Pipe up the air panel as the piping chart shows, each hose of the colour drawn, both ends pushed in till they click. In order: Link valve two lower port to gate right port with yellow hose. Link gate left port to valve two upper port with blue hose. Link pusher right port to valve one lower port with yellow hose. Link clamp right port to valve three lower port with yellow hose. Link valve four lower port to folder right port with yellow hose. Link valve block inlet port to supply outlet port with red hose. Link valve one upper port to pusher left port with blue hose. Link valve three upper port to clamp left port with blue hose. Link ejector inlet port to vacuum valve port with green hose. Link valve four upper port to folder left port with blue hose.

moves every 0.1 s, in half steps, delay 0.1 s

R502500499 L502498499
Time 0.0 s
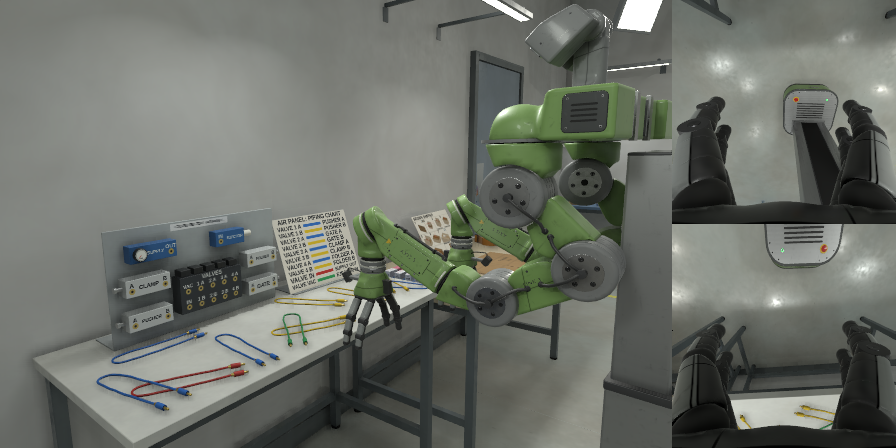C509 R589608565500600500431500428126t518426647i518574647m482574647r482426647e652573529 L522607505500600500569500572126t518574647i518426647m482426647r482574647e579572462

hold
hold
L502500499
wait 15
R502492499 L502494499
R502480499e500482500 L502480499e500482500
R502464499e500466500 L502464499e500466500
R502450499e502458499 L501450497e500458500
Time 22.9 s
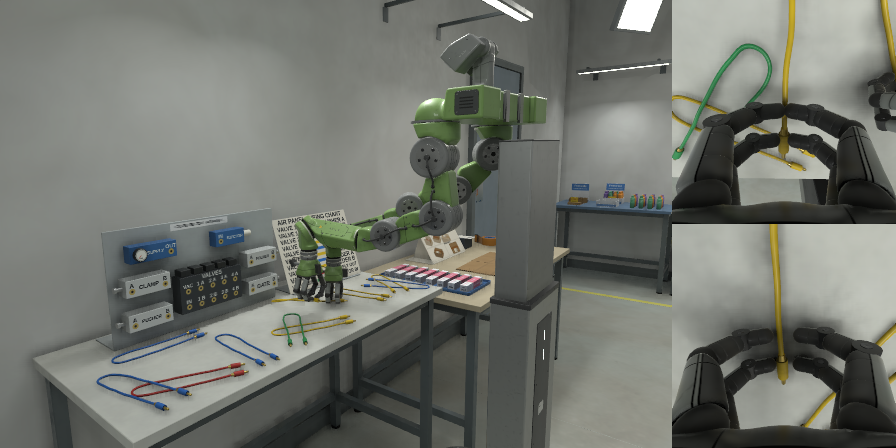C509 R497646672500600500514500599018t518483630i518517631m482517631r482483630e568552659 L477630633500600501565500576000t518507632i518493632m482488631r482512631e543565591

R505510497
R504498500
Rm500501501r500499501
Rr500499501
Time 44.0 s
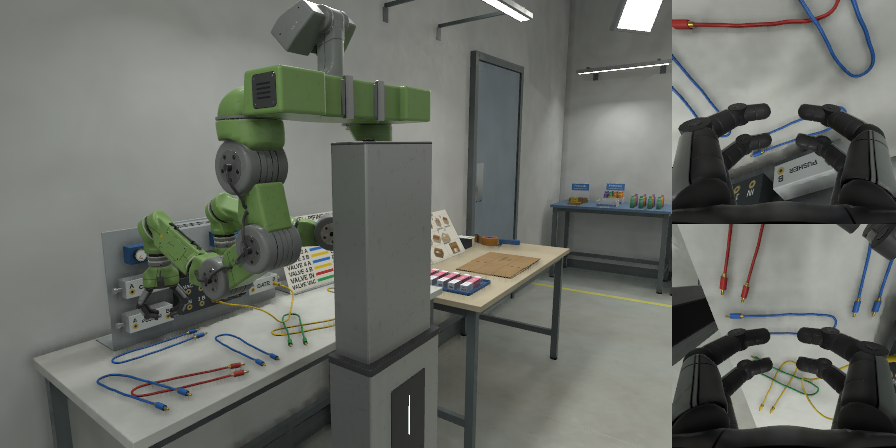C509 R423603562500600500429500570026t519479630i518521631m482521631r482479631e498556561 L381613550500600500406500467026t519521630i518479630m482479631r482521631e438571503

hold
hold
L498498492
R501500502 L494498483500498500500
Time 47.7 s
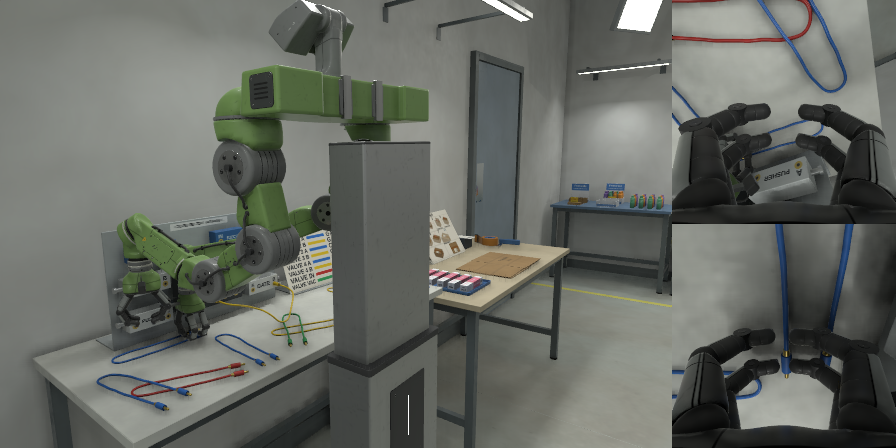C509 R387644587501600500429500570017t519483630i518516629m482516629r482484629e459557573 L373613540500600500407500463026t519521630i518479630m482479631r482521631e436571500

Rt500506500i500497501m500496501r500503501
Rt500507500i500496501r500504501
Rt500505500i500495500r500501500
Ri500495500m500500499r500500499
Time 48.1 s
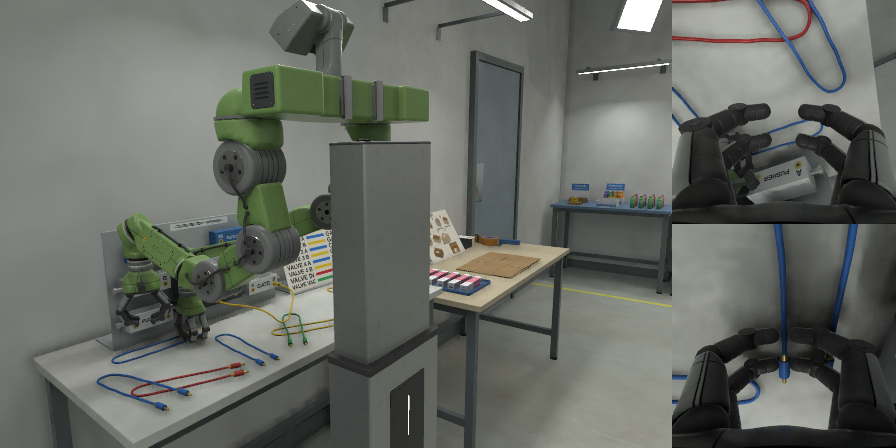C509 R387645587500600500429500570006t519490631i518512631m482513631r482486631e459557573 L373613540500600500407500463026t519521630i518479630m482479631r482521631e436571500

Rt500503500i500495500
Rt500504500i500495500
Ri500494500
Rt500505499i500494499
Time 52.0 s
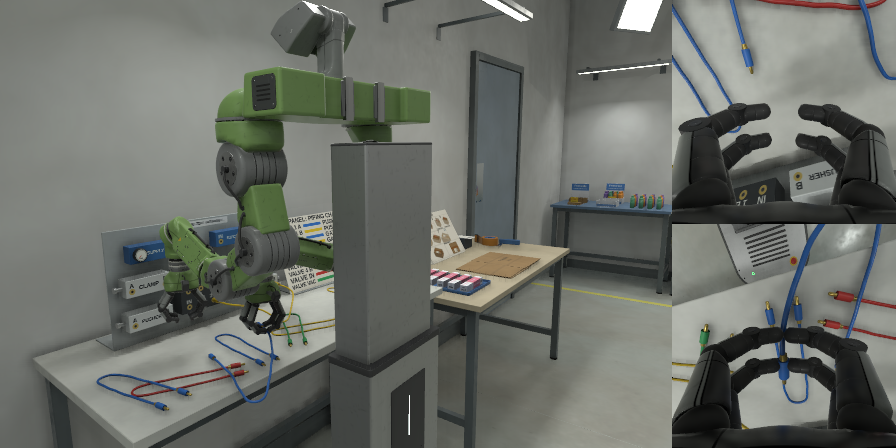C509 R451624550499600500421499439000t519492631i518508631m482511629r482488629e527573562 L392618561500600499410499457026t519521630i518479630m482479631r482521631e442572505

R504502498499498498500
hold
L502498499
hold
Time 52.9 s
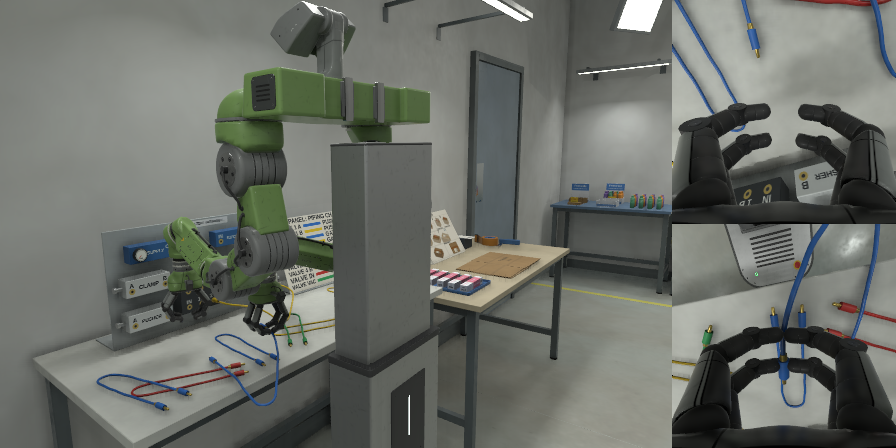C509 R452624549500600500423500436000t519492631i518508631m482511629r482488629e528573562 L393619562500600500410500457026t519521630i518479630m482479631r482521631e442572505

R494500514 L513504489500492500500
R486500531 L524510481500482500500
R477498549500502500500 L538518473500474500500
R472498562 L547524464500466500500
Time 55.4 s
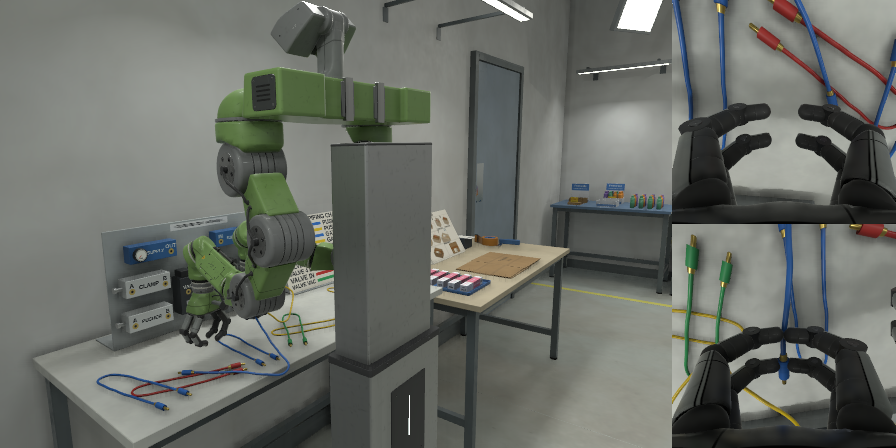C509 R436625579500600500415500448000t519492631i518508631m482511629r482488629e510573564 L408630546500600500447500415026t519521630i518479630m482479631r482521631e458576487

R482498495501550502500 L443502479500478500500
R484498494501550502500 L449500482498480501500
R487498495500550500500 L468500489498486501500
R487498495500548500500 L488500495
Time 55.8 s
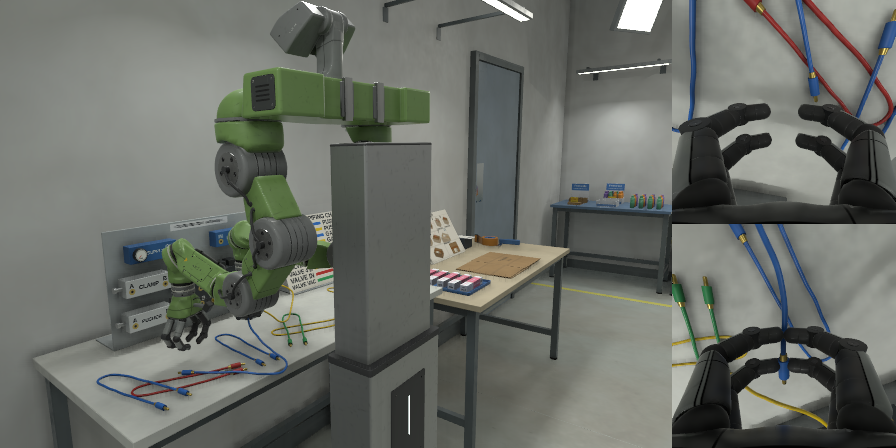C509 R432625578500600500402500482000t519492631i518508631m482511629r482488629e507571564 L397630542501600500461500408026t519521630i518479630m482479631r482521631e453575491

R489498496500540500500
R492498497501528502500 L502498499
R495498498499516503500 L502498499
hold
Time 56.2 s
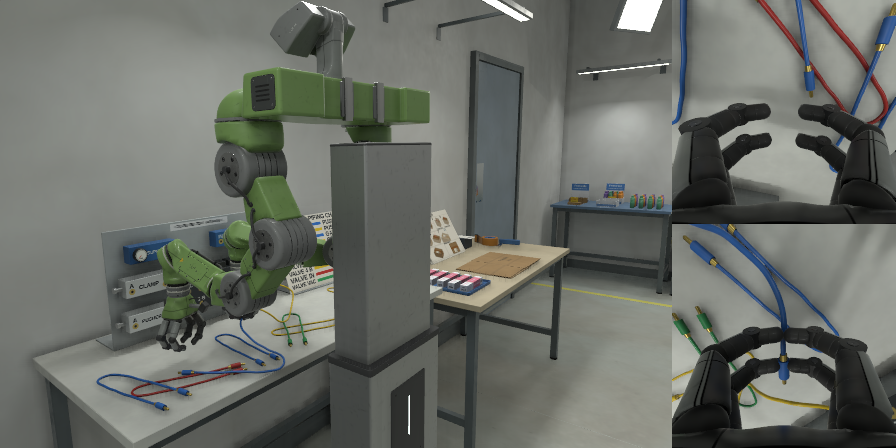C509 R430625578500600500400500506000t519492631i518508631m482511629r482488629e505570564 L396631542500600500462500407026t519521630i518479630m482479631r482521631e453576491

R502498499500500500500
hold
L501500497500498500500t500497500i500502500m500503500r500497500
L497508490498494501500t500495500i500505500m500505500r500495500
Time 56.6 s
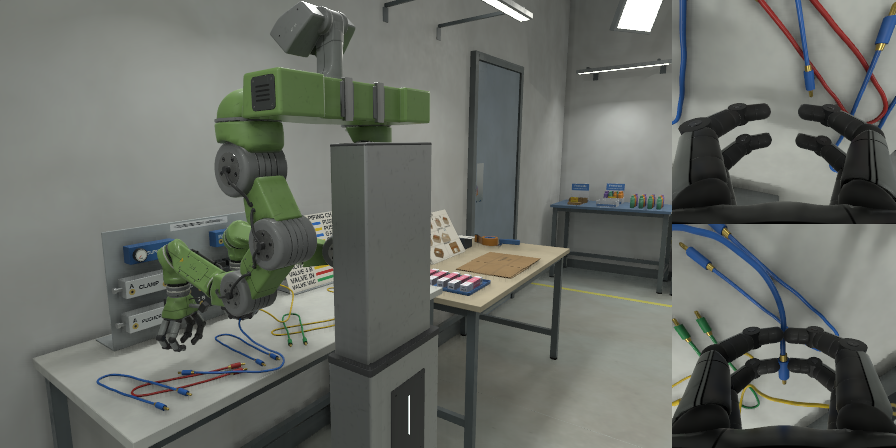C509 R429624578500600500400500509000t519492631i518508631m482511629r482488629e505570564 L396631541500600500462500407026t519521630i518479630m482479631r482521631e453576491

Ri500469473 L492520479496490502500
L487532469493486503500t500499500i500503499m500503499r500497499
L484540463491482504500t500493496i500512494m500512493r500488493
L485542474491484504500t500501500i500501500m500501500r500499500
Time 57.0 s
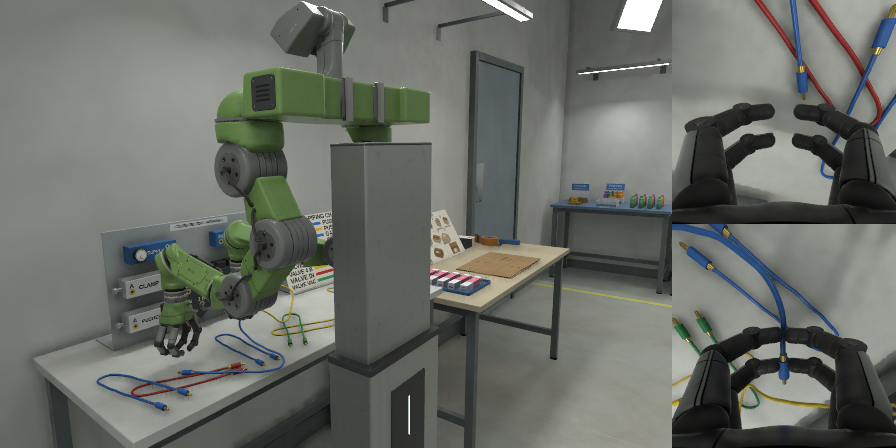C509 R429624578500600500400500508000t519492631i518508631m482511629r482488629e505570564 L394636536499600496470496405017t519517630i518483630m482484630r482516630e454577490

L488538488493488503500t500496498i500509496m500509496r500491496
L494530496t500503503i500495504m500495504r500505504
L500524500
L504516498i500494503r500506503
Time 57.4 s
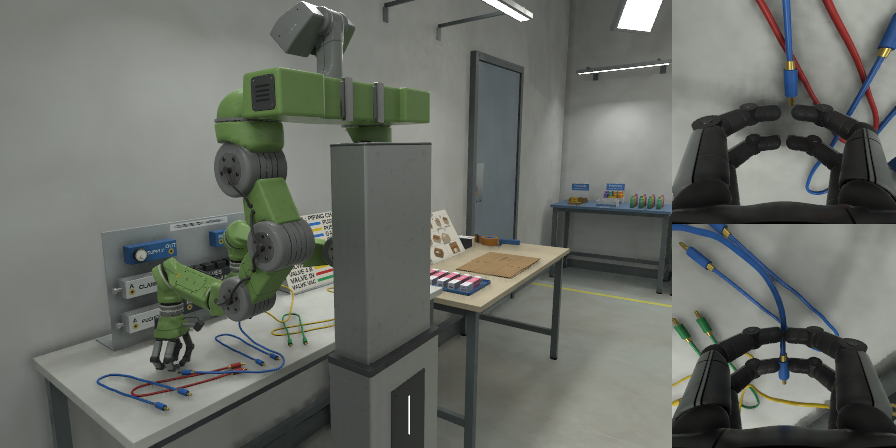C509 R429625578500600500400500508000t519492631i518508631m482511629r482488629e505570564 L391643534498600492477492403008t519514629i518490627m482490627r482510628e453579491

hold
L502500499i500499500
hold
hold
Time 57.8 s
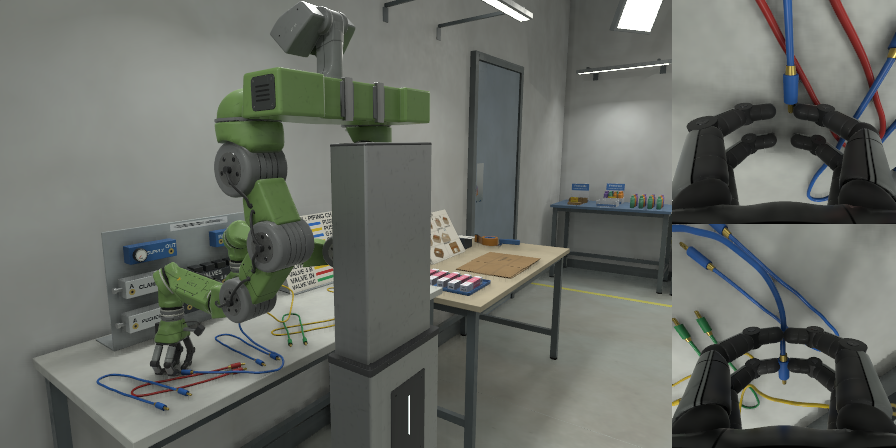C509 R430624578500600500400500508000t519492631i518508631m482511629r482488629e505570564 L391645534498600492477492403016t519516631i518484631m482485631r482516631e453579491

Lt500496500i500503500m500503500r500497500
Lt500494500i500505500m500505500r500495500
Lm500505500
Lt500496500i500505500m500505500r500495500
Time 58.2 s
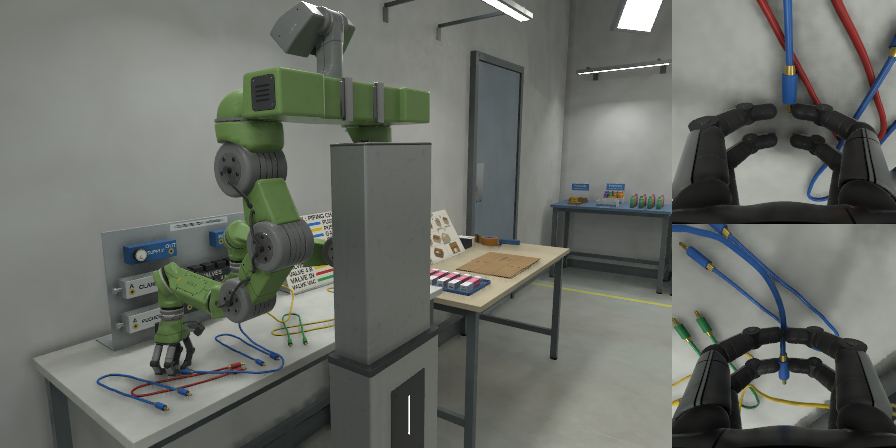C509 R429625578500600500400500508000t519492631i518508631m482511629r482488629e505570564 L391645534498600492477492403009t519512631i518487631m482487631r482513631e453579491

Lt500497500i500505500m500505500r500495500
Lt500497500i500505500m500505500r500495500
Lt500499500i500505500m500505500r500495500
Lt500497497i500506496m500506496r500495496
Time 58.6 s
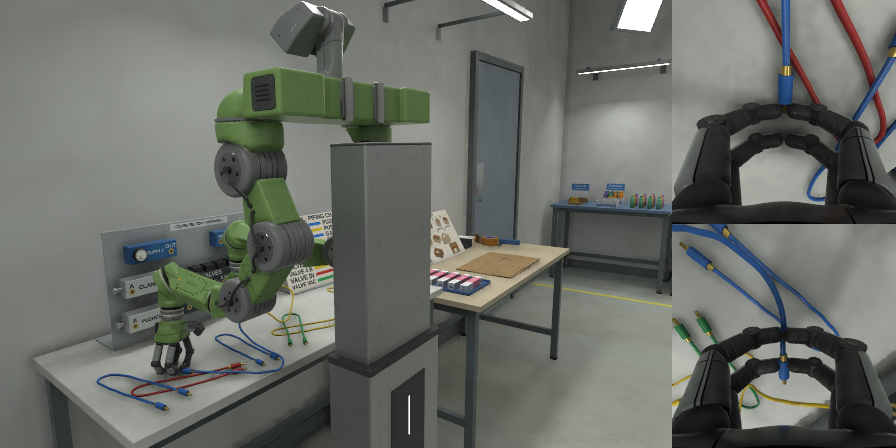C509 R429625578500600500400500508000t519492631i518507631m482511629r482488629e505570564 L391645534498600492477492403002t519509631i518491631m482493631r482508631e453579491

Lt499489491i500517487m500516487r500484488
Lt499481484i500526477m500525476r500475477
Lt500481485i500527476m500527476r500473477
Lt501480485i500529475m500527477r500473477
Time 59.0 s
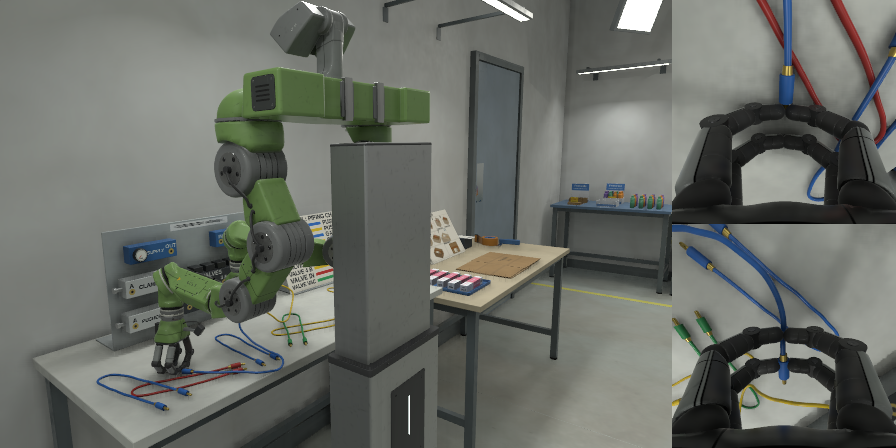C509 R429625578500600500400500508000t519492631i518507631m482511629r482488629e505570564 L391645534498600492477492403000t518508629i518493630m482495629r482505628e453579491

hold
hold
Lt499481485
hold
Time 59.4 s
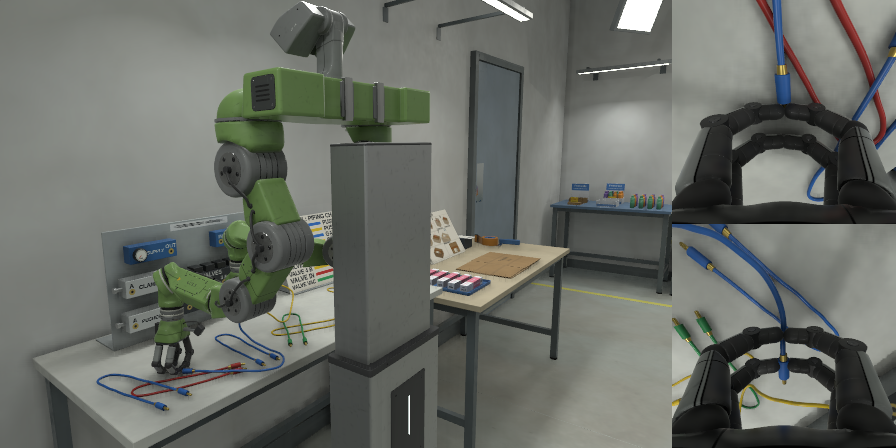C509 R429625578500600500400500508000t519492631i518507631m482511629r482488629e505570564 L391645534498600492477492403000t520507630i518493630m482495629r482505629e453579491

hold
L500498504
L494496510502502499500
L485496520504506500500
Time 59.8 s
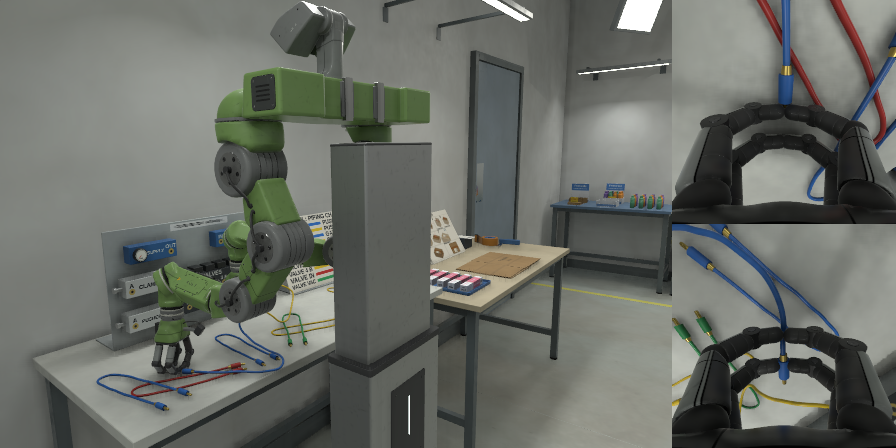C509 R430624578500600500400500508000t519492631i518507631m482511629r482488629e505570564 L391645534498600492477491403000t518507630i518493630m482495629r482505629e453579491

L478496528506508499500
L474496533506510499500
L474498528505510497500
L474500533505512497500
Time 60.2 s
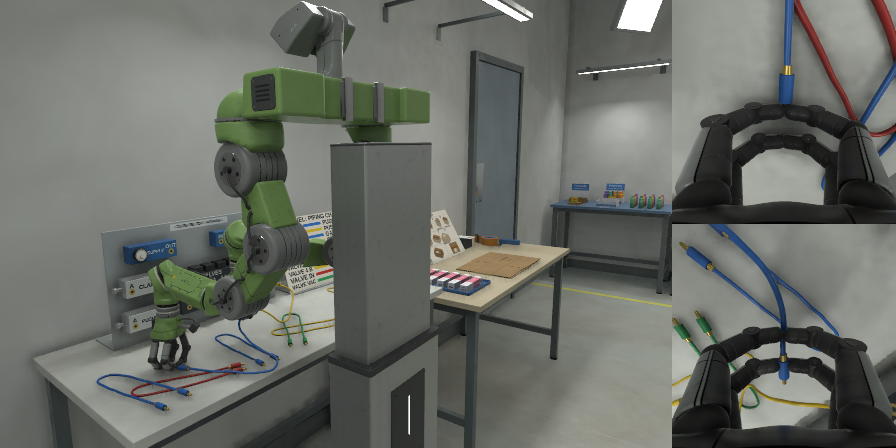C509 R429624578500600500400500508000t519492631i518507631m482511629r482488629e505570564 L387645540499600495472495404000t518507630i518493630m482495629r482505629e448579495

L474498537506512499500
L477498536506510499500
L482498527504506500500t500485489i500524481m500522483r500478484
L490498516503504501500t500495497i500510495m500509496r500491496
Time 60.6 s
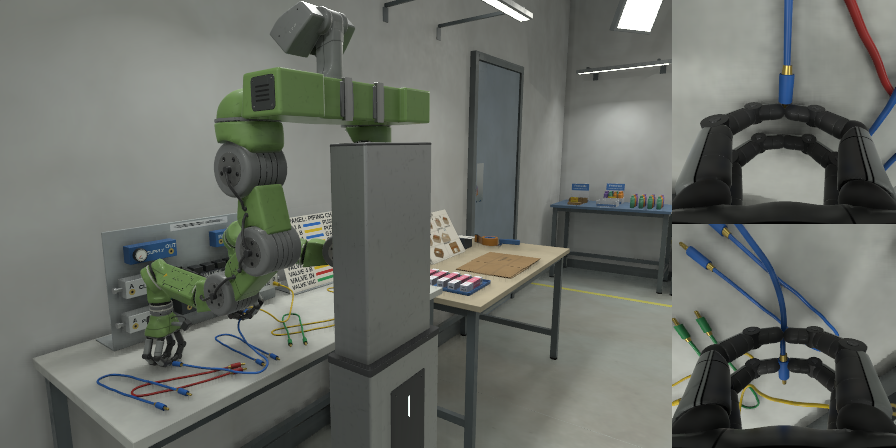C509 R429625578500600500400500508000t519492631i518507631m482511629r482488629e505570564 L380645548500600500463500407000t518507630i518493630m482495629r482505629e440578501

L498498505t500501500i500500501m500501500r500499500
Lt500501500i500499500m500499500r500501500
Lt500502499i500498499m500498499r500502499
Lt500502500i500497500m500498499r500502499
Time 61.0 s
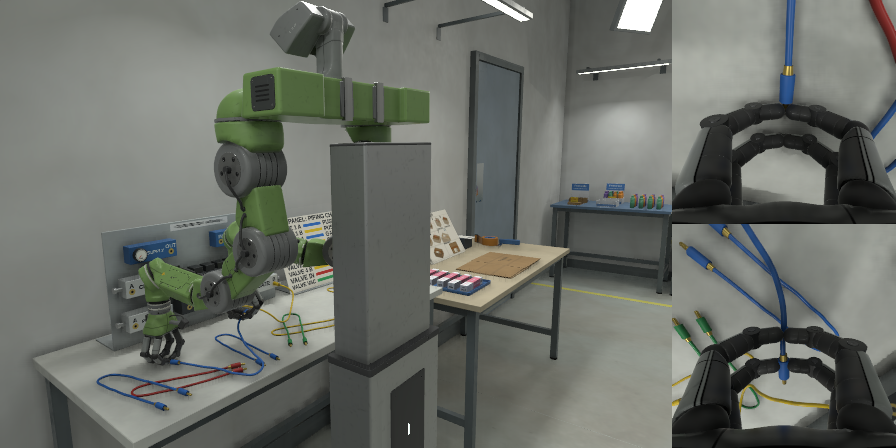C509 R429624578500600500400500508000t519492631i518507631m482511629r482488629e505570564 L379645549500600500462500407001t518509631i518492631m482494630r482506630e440578501

Lt500506500i500493500m500494500r500506500
Lt500510500i500490500m500489500r500510500
Lt500508500m500490501r500510501
Lr500507501
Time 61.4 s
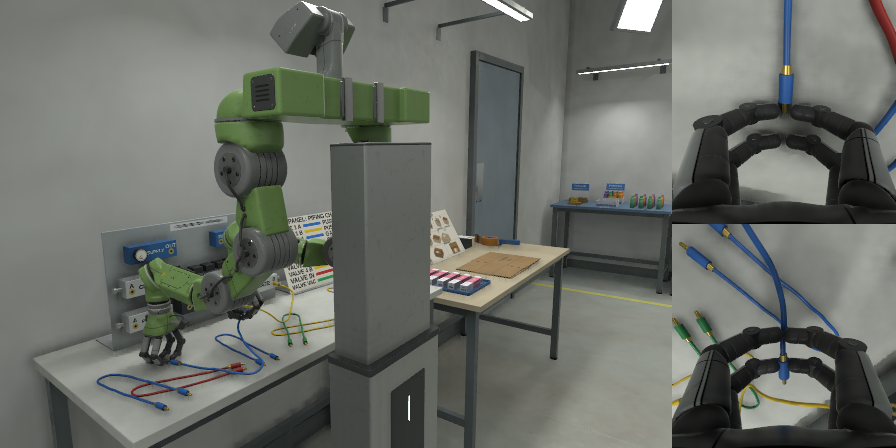C509 R429625578500600500400500508000t519492631i518507631m482511629r482488629e505570564 L379645549500600500462500407016t518517630i518485631m482486630r482514629e440578501

hold
hold
hold
Lm500499500
hold
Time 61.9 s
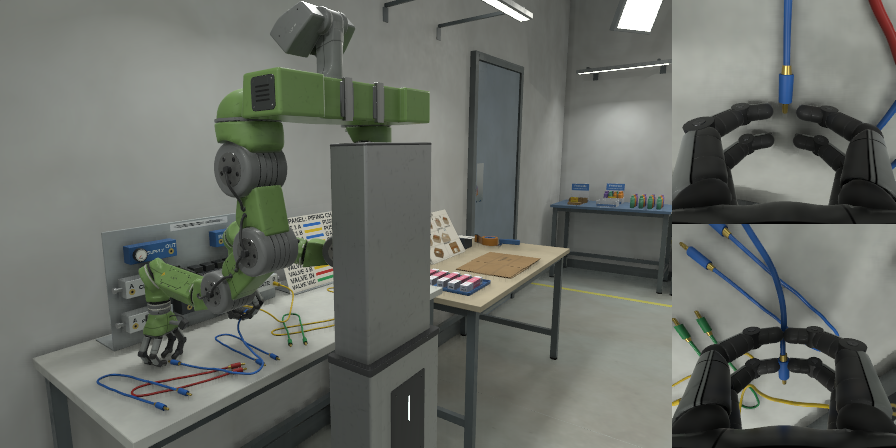C509 R429625578500600500400500508000t519492631i518507631m482511629r482488629e505570564 L379645549500600500462500407022t518519630i518481630m482481630r482518630e440578501

hold
L502496499
L502486499
L504474498t500502500i500498500m500498500r500503500
L517466494
L535462485
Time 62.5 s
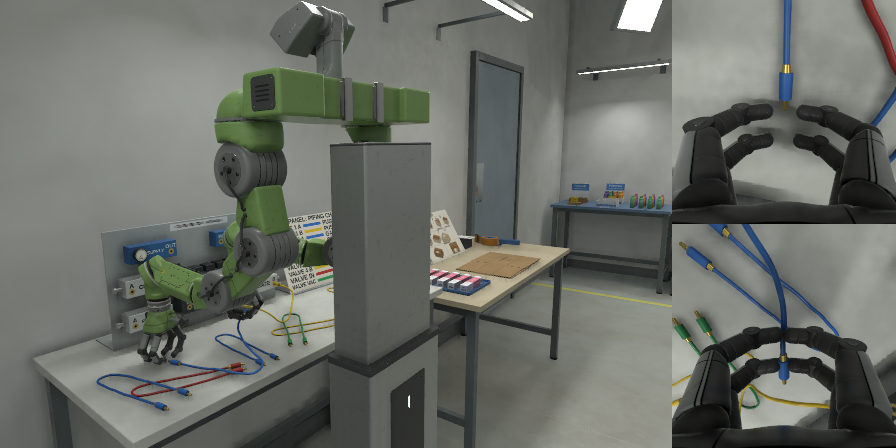C509 R429625578500600500400500508000t519492631i518507631m482511629r482488629e505570564 L379641549500600500462500407024t518520630i518481630m482480630r482520630e441577500

L552462479
L561464475
L555470476
L540478483
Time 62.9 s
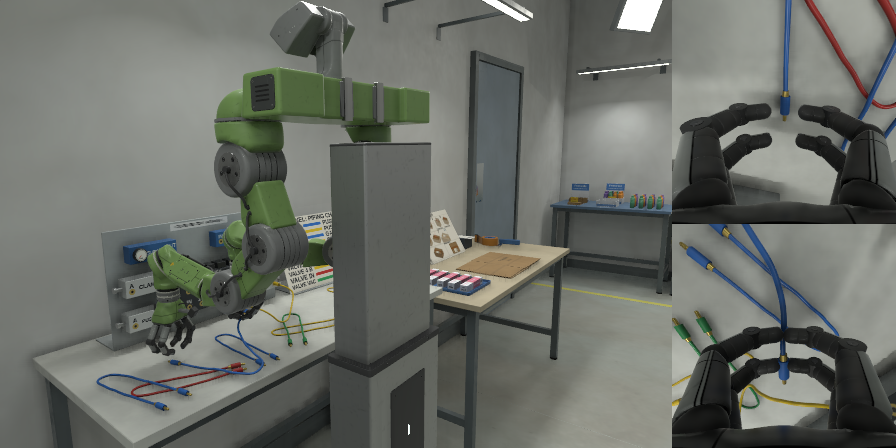C509 R429625578500600500400500508000t519492631i518507631m482511629r482488629e505570564 L389634545499600501462500407026t518521630i518479631m482479630r482521630e448576495

L522488491
hold
hold
hold
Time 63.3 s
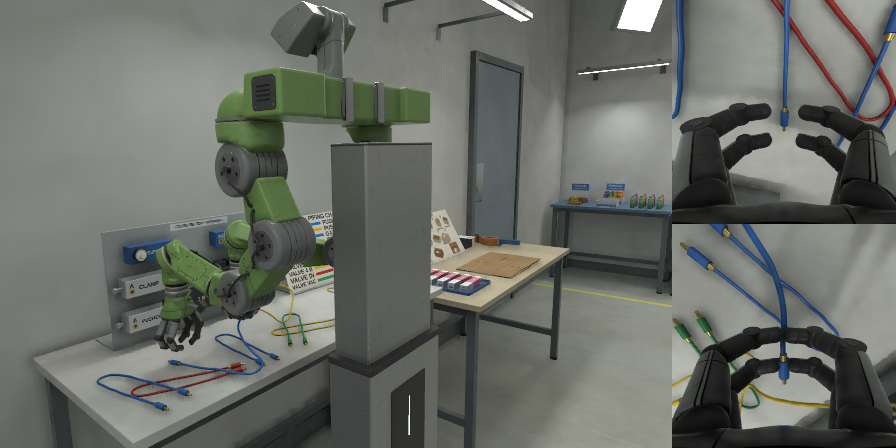C509 R429625578500600500400500508000t519492631i518507631m482511629r482488629e505570564 L394631543500600500462500407026t518521630i518479631m482479630r482521630e452575492

hold
L503514496t500498500i500502500m500502500r500498500
L505530496t500496499i500504499m500504499r500497499
L504544498499502498500t500498500i500501500m500502500r500498500
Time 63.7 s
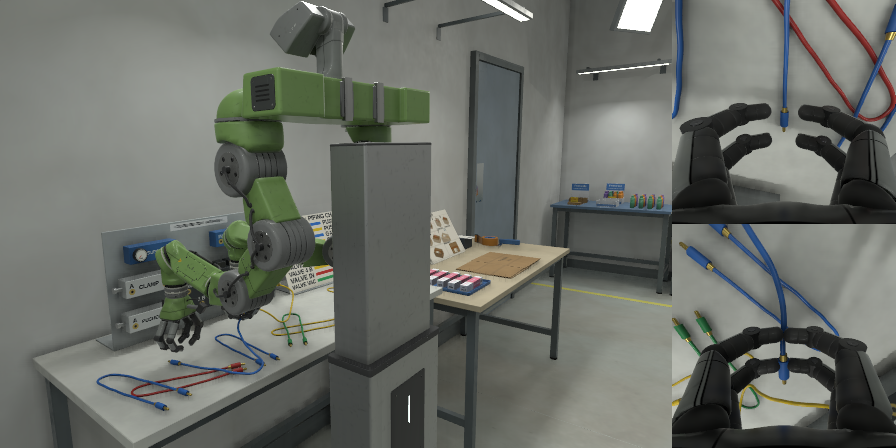C509 R429624578500600500400500508000t519492631i518507631m482511629r482488629e505570564 L394633543500600500462500407025t518521630i518480631m482479630r482521630e452576492

L502548499t500497499i500504498m500504498r500496498
L502542499t500501501i500499501m500499501r500500501
L504534498
L502520499i500498501m500498501
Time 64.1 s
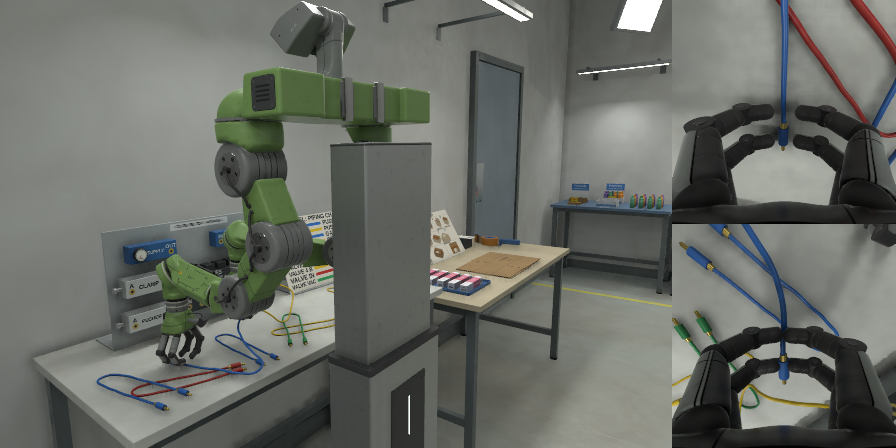C509 R429625578500600500400500508000t519492631i518507631m482511629r482488629e505570564 L394642543501600500462500408019t518518630i518483630m482483629r482518629e452578492

L502510499
L502504499
hold
L502498499
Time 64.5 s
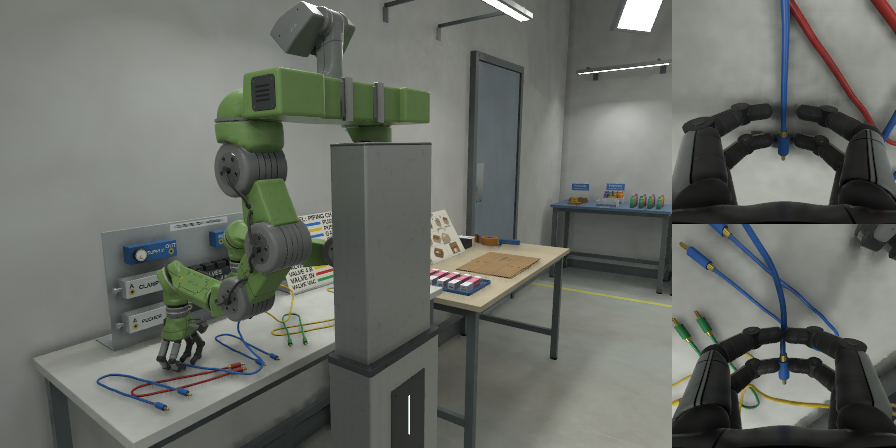C509 R430624578500600500400500508000t519492631i518507631m482511629r482488629e505570564 L394646543501600500462500408022t518519631i518481631m482481631r482519631e452579492

Lt500496500i500503500m500503500r500497500
Lt500494500i500505500m500505500r500495500
Lr500495500
L502500499t500496500i500505500m500505500r500495500
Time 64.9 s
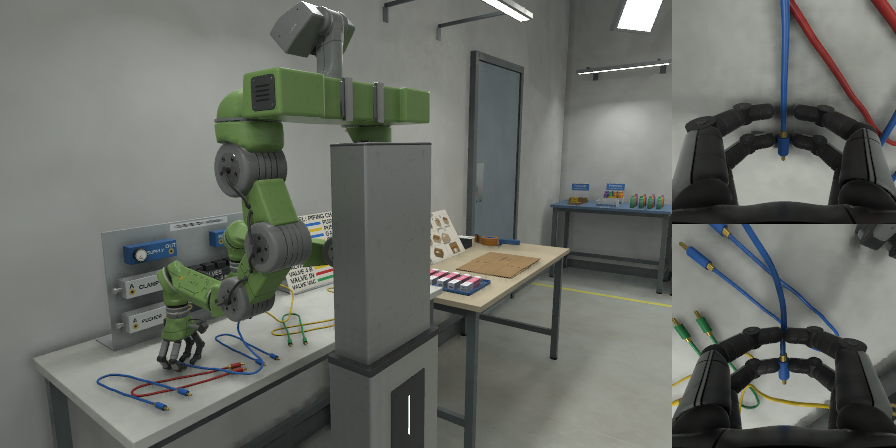C509 R429625578500600500400500508000t519492631i518507631m482511629r482488629e505570564 L394645543501600500462500408014t518514631i518485631m482485631r482515631e452579492

Lt500497500i500505500m500505500r500495500
Lt500497500i500505500m500505500r500495500
Lt500497500i500505500m500499500r500500499
Lt500496500i500505500
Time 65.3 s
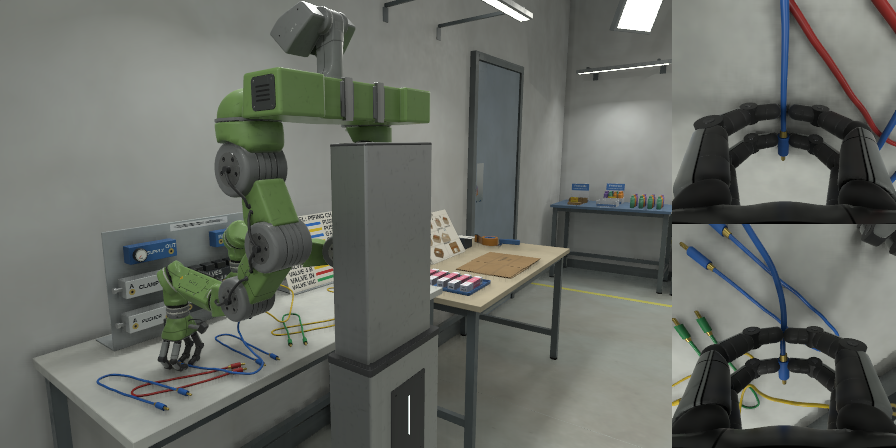C509 R429624578500600500400500508000t519492631i518507631m482511629r482488629e505570564 L394645543501600500462500408006t518511631i518489631m482487631r482513631e452579492

Lt500496500i500505500m500499499r500500499
Lt500496500i500506500
Lt500495499i500504499
Lt500495496i500508495m500508497r500493497
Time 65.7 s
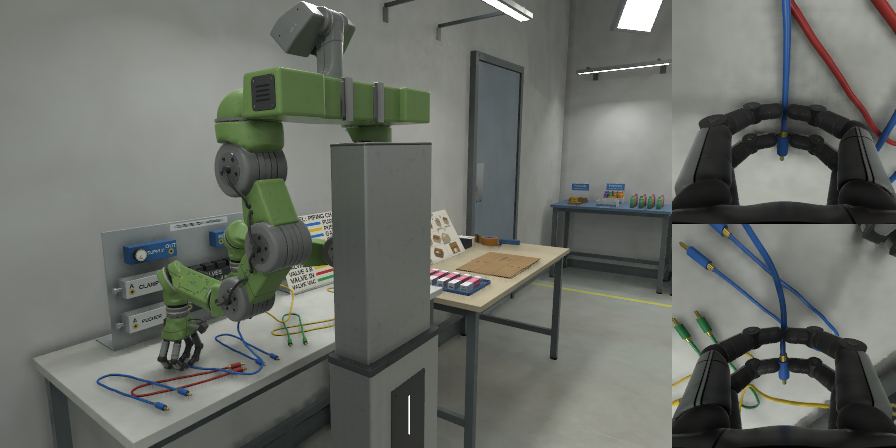C509 R430624578500600500400500508000t519492631i518507631m482511629r482488629e505570564 L394645543501600500462500408002t518509632i518491632m482485631r482514631e452579492

Lt500487490i500520485m500520488r500481488
Lt500480483i500530474m500529478r500472478
Lt501478481i500531471m500530475r500471476
Lt501479482i500531473m500529477r500472478
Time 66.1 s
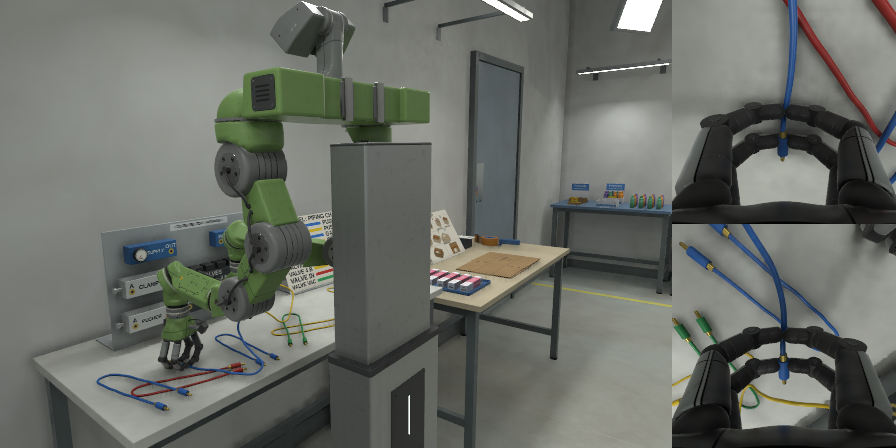C509 R429625578500600500400500508000t519492631i518507631m482511629r482488629e505570564 L394646543501600500462500408000t518508631i518493630m482488629r482511629e452579492

hold
Lt500479483
Li500529474
hold
hold
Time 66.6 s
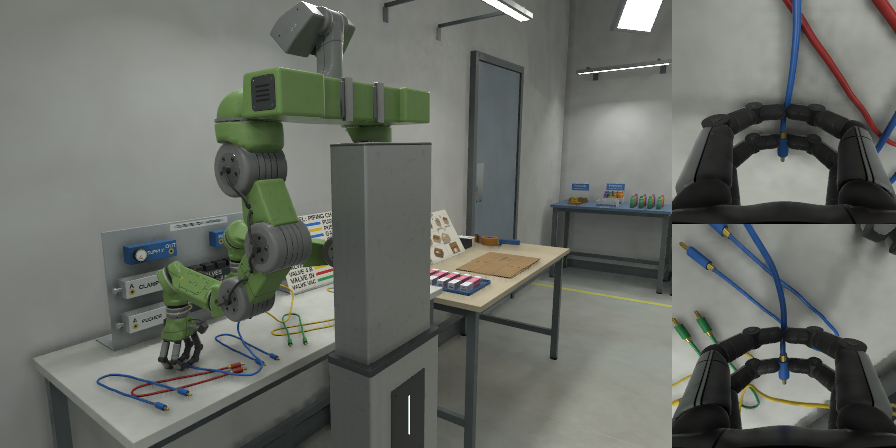C509 R429625578500600500400500508000t519492631i518507631m482511629r482488629e505570564 L394646543501600500462500408000t519508631i518493630m482489629r482511629e452579492

L502498499
L502494499
L502480499
L502468499
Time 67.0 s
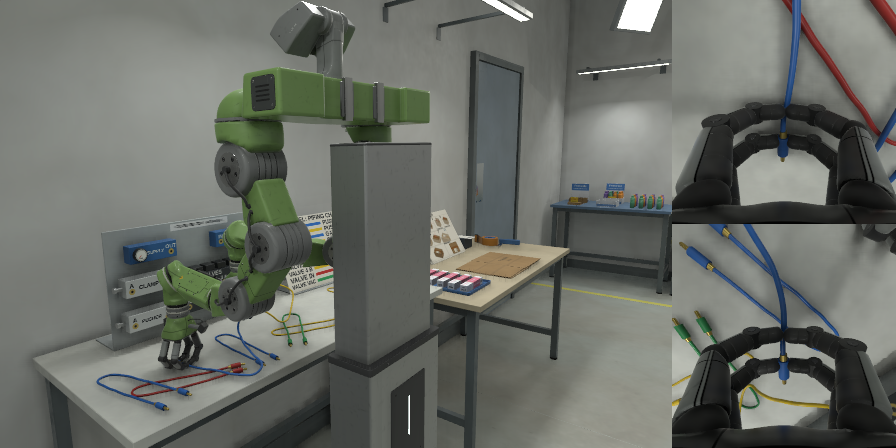C509 R429625578500600500400500508000t519492631i518507631m482511629r482488629e505570564 L394645543501600500462500408000t519508631i518493630m482489629r482511629e452579492

L502462499
L502464499
L502476499
hold
